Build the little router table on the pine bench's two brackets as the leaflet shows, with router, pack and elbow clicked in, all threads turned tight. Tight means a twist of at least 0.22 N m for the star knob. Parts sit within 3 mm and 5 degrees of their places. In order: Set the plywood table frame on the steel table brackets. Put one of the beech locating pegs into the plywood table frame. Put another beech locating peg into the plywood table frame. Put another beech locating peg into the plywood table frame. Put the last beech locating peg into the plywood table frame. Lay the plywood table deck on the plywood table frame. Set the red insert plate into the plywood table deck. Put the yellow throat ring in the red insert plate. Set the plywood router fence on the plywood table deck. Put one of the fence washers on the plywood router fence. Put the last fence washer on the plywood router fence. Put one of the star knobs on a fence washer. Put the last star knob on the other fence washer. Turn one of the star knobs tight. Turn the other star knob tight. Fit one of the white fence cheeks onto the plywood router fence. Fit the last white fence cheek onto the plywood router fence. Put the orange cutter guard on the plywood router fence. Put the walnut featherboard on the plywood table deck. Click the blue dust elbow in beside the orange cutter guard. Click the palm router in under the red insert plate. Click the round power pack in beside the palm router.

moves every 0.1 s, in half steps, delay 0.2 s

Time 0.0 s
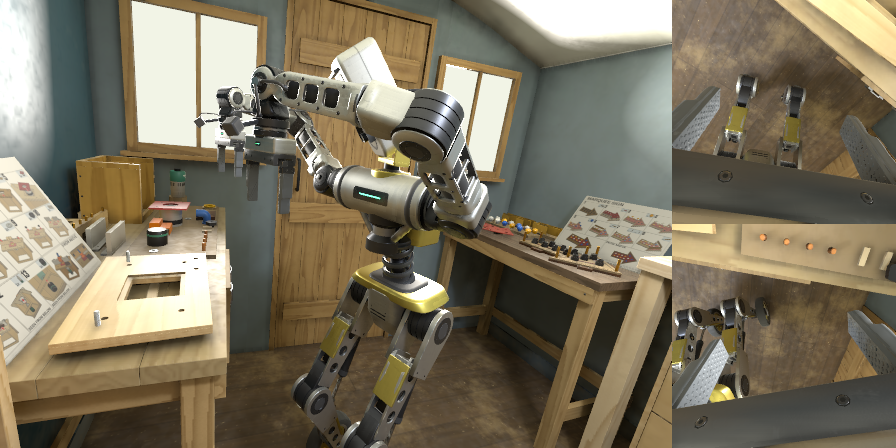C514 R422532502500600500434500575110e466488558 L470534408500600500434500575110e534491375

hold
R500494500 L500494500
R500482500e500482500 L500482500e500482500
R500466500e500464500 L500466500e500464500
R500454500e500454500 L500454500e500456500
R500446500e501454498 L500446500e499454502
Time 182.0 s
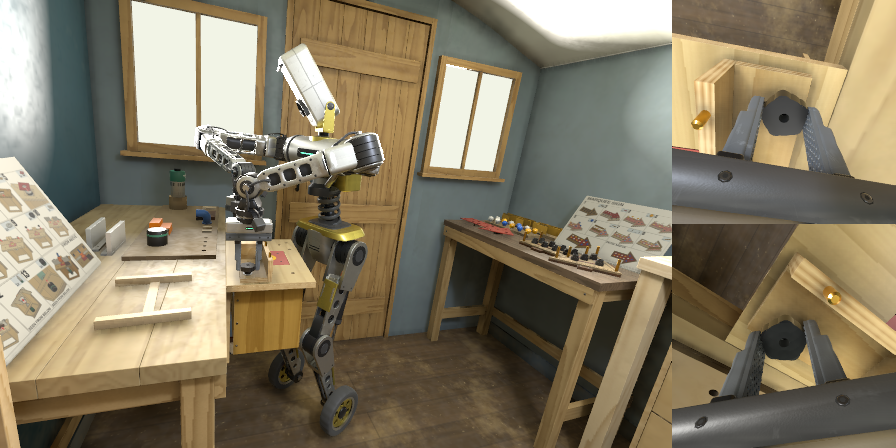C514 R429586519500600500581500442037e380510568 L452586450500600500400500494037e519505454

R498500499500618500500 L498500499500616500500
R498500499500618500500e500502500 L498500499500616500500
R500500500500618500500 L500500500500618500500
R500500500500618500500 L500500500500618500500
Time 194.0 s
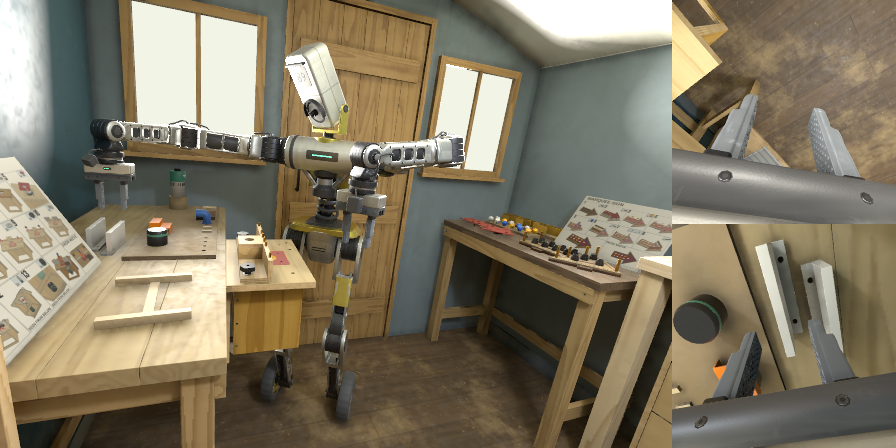C514 R345563482500600499404500471045e368509551 L519561445500600498588500452048e579499485

R508546494 L436514417452504530500
R505544498 L425500411452508536500e494522494
R500542500 L419490415452512541500e492524493
R498540499 L415478427453516545500
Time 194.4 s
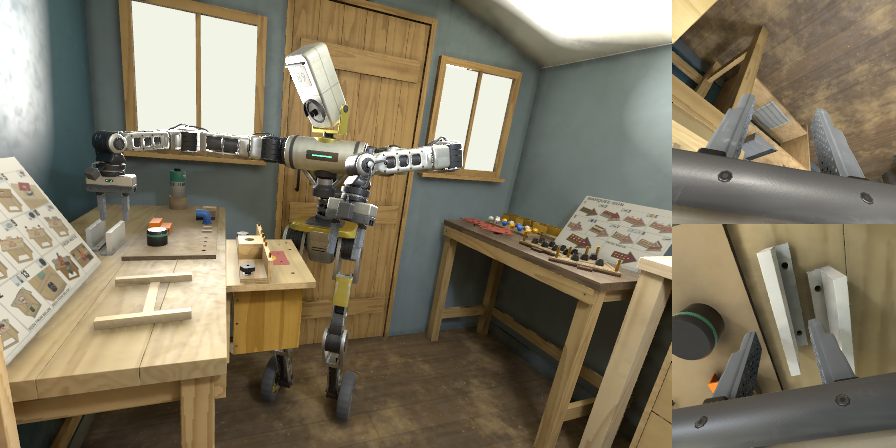C514 R346573481500600500405500470045e368512550 L507565429482593467587499451053e578504484

R500536500 L413468439457520546500
R502520501 L414460454460524548500
R500508500500500500460 L416456469462528548500
R500500500500500500460 L420454487467532548500
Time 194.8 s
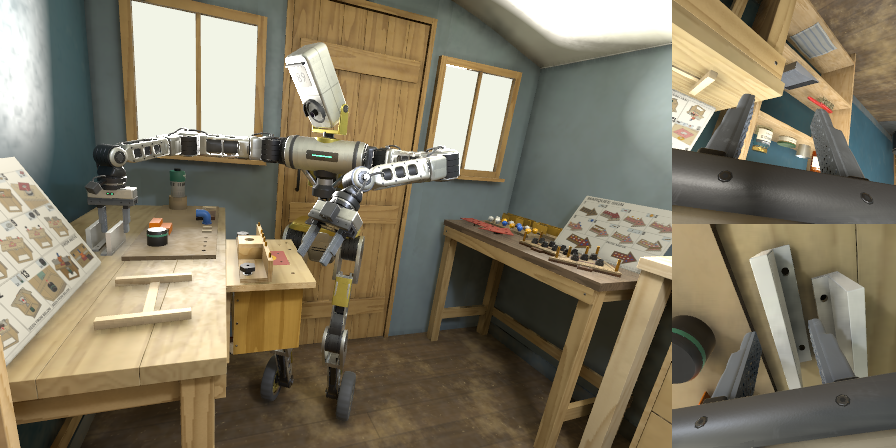C514 R346581481500600500405500470045e369515549 L489560414450567445579509439053e576512482

R501498498500500500460 L423454501472534545500e476496490
R500498500500500500486e500498500 L429458516475536542500e458456486
R500500500e500496500 L436458527478536541500e452458486
L441464543481542538500
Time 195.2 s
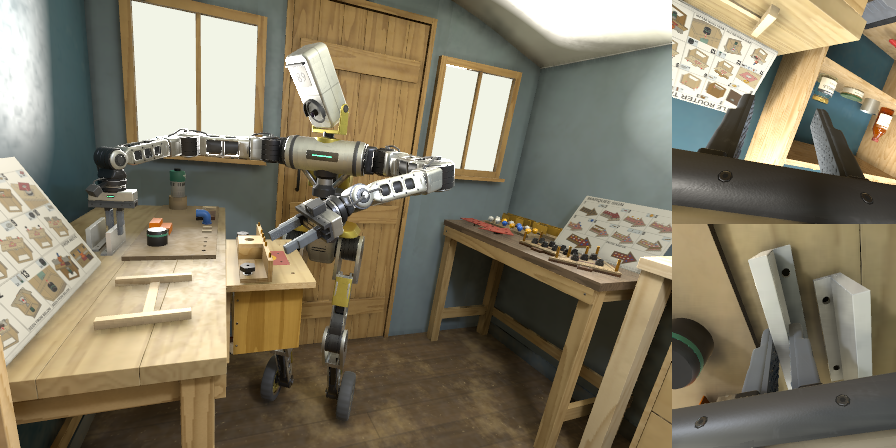C514 R346581481500600500405500470011e369515549 L472551413420533449557517420053e571511480

L441468560483546538500
R500488500 L446474579487552538500
R500472500 L452484591490554537500
R507456498497496497500 L457492601493556533500e444540491
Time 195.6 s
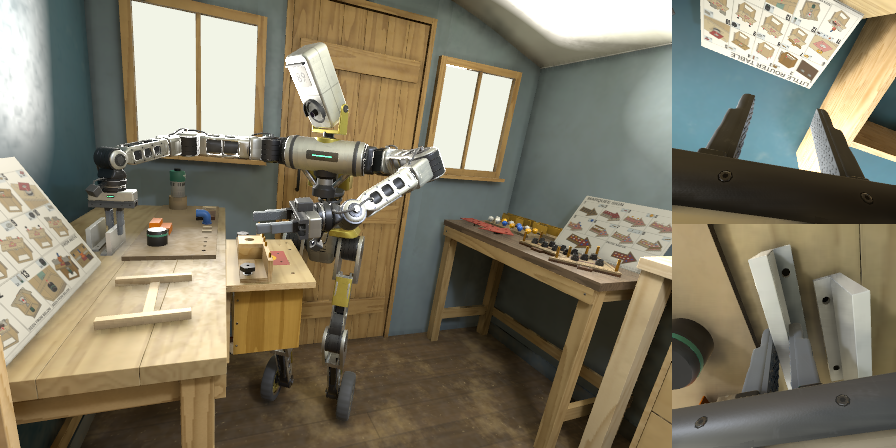C514 R346581481500600501405500470011e369514549 L459544424403502476524516404053e561512478

R517444493492492493500 L461500607493556532500e440540496
R540438488484488486500 L464504606497554528500e433546498
R568432481474480476500 L464508600502550526500e427546504
R589432480470476471500 L461504577505538523500
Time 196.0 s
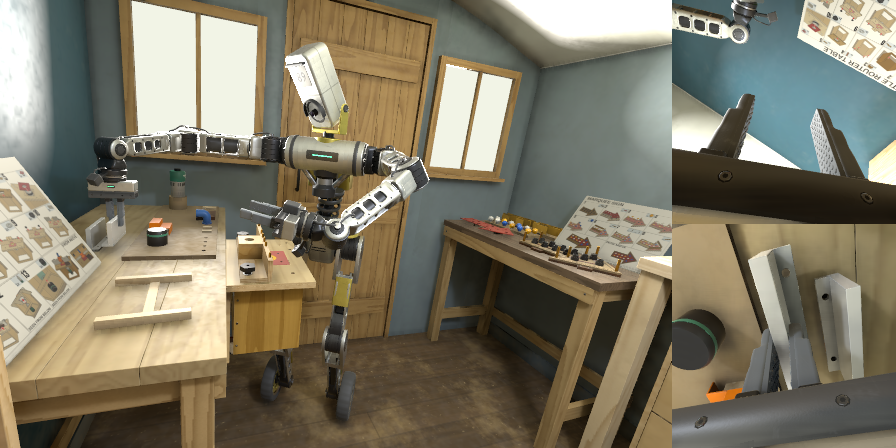C514 R351570480505600494407503465011e367511553 L449544448406476522475511404053e548521477

R603438478467474467500 L460496550506522519500
R609446478466472465500 L471494524506510513500
R613450479464472462500 L487496508502504505500
R615454480464472462500
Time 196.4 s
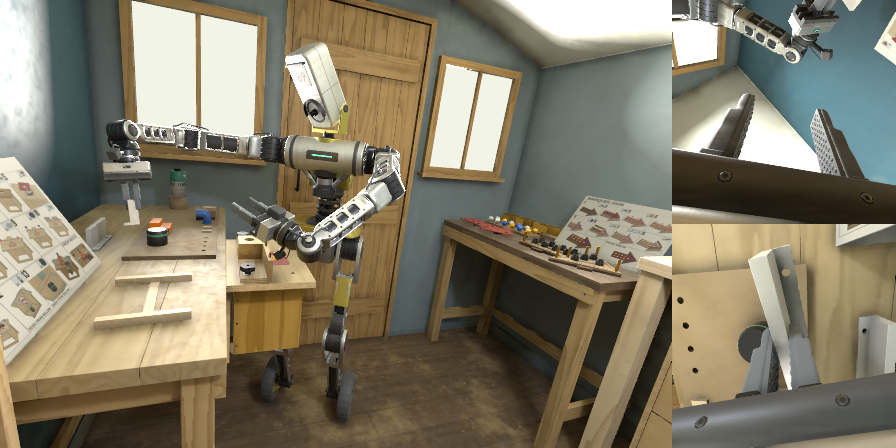C514 R369558476527593476415511448011e365511561 L442544460415463538455510411053e536529479

R616456483464472462500
R617458485464474462500e497508509
R616458487466474463500e497506503
R614460488467476466500e501510496
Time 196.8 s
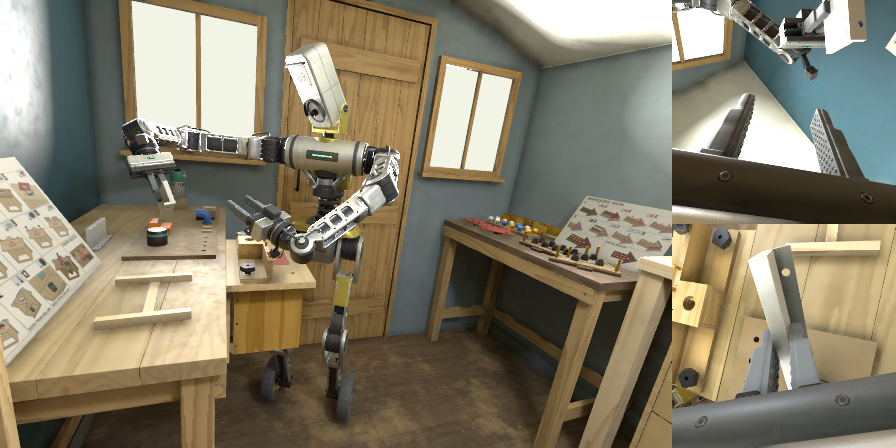C514 R396547471560570462434516426011e365513565 L441543460416462539454510412053e535529479

R611462490469478466500e502514488
R595464494474482470500
R575470498482486479500
R547480499489492488500
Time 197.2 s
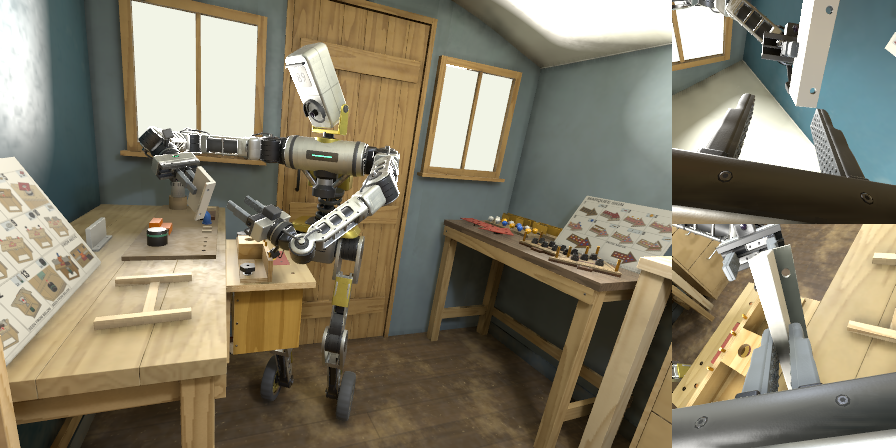C514 R418539469579547460449512415011e365516563 L441543460416462539454510411053e535529479

hold
hold
hold
R500500500
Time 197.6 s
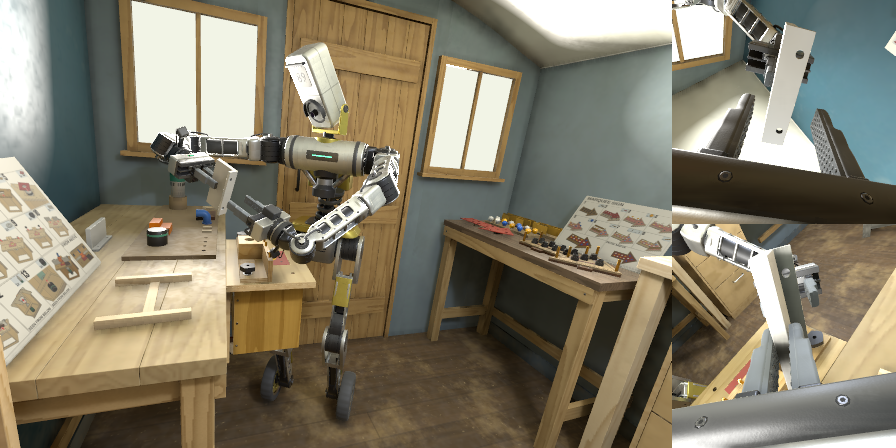C514 R426536469584539461454510412011e365517561 L441543460416462539455510411053e535529479

L496498501
L480492508499500497500
L464484517
L459482520
L464484517
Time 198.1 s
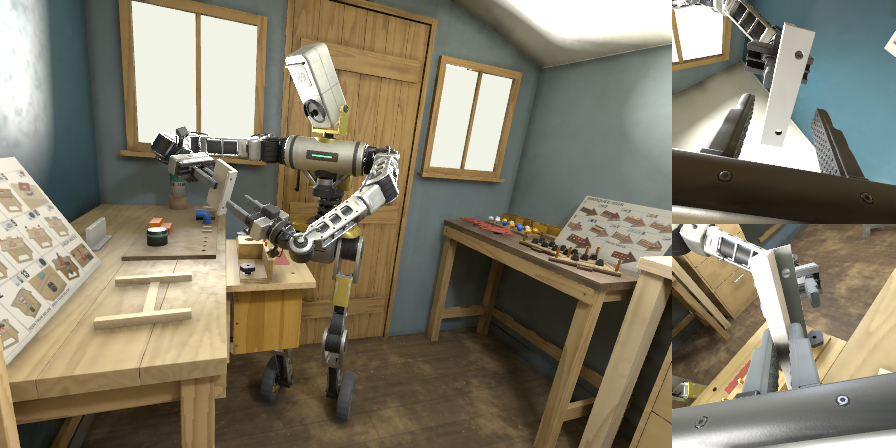C514 R426536469584539461454510412011e365516561 L438542461416463539455510411053e534528479

L468486514501500498500
L472488514e480488502
L483492507
L495498502
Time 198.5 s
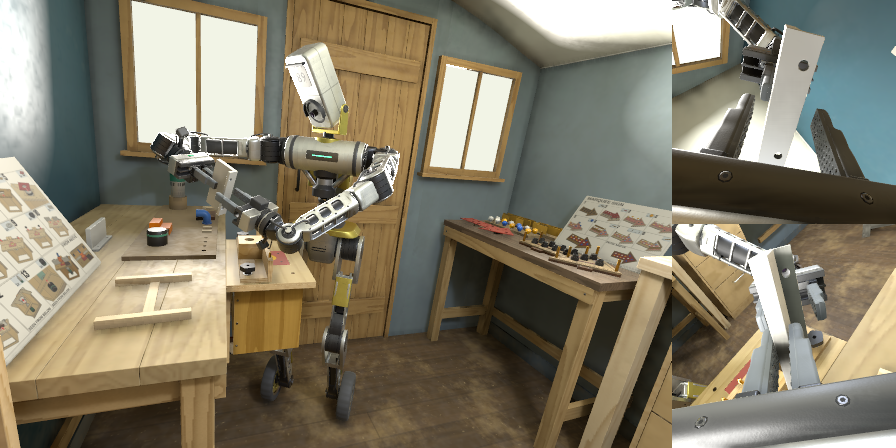C514 R426536469584539461454510412011e365516561 L430539465416463539455510412053e530526480

hold
L502500501500500500460
L500500500498500499460
L500500500498500499460
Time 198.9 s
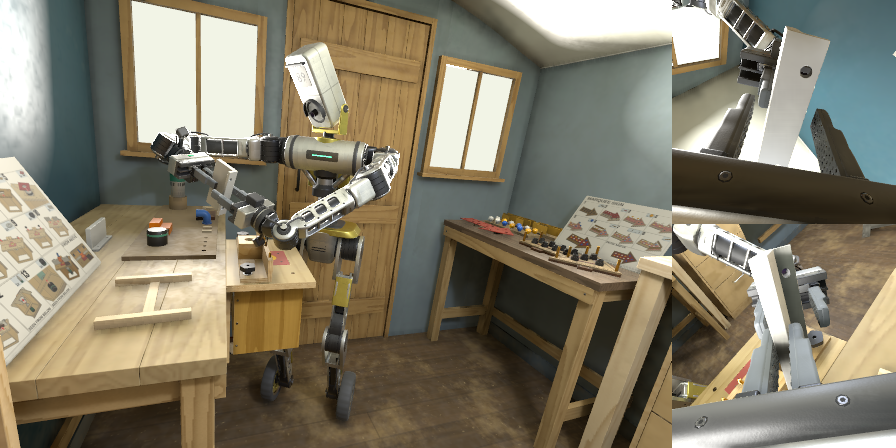C514 R426536469584539461454510412011e365516561 L429538466415464539455510412044e529526480

L500500500500500500490
L500500500500500500490
L500500500500500500490
hold
hold
